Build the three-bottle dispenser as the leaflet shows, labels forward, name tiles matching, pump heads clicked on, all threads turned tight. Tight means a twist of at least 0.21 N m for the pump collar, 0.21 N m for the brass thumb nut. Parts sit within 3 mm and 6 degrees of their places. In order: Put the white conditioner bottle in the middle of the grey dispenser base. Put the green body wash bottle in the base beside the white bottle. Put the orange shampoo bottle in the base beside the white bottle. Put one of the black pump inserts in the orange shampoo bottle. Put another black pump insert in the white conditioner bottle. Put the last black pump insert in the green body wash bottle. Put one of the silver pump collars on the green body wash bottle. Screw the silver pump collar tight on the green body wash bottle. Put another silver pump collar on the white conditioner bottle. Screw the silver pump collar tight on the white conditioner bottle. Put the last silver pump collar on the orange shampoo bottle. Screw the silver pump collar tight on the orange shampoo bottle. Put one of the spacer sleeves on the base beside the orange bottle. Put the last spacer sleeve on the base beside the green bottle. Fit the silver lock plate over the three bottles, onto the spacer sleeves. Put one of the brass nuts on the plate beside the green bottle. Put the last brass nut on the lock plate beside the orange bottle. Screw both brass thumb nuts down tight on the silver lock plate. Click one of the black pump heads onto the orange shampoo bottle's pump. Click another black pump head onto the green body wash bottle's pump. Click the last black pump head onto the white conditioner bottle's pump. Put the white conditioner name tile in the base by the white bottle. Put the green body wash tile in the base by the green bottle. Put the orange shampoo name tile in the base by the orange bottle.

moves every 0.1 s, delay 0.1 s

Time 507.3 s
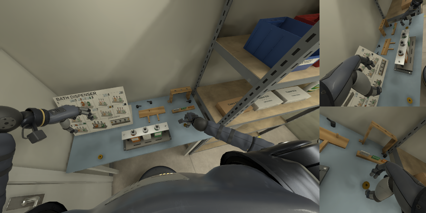C554 R551677339495600501507500600041t515518624i523575625m506575625r490540566l479539560e614605267 L414610304500600500448500415062t515492625i524415625m506415625r490460566l479461560e383603219

R499502500500498498500t500504500i500497500m500498500r501500500l500500499
Rt500498500i500501500m500501500l501500500
Rm500504501r500500501
R500501500t500495501l500500501
R500508500
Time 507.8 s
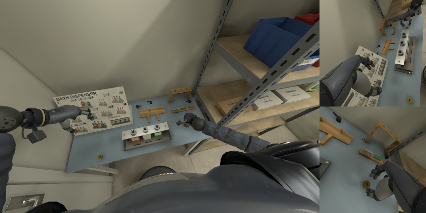C554 R551679339500600500502500600036t515522624i523573625m506573625r491540566l479539559e613606268 L414610304500600500448500415062t515492625i524415625m506415625r490460566l479461560e383603219

R500516500
R501517500
R500514499
R500508499
hold
